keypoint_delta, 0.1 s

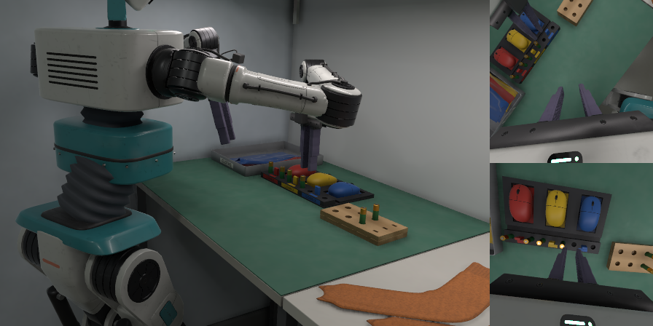R 187 380 1331, 1 100 0, 51 0 -86, 22. L -39 298 1289, 25 97 -7, -25 -1 -97, 39. Base. Camera 474, 1 27 96, 100 -2 0

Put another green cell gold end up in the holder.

R516496465499500499499500499 L500500500 B500500500
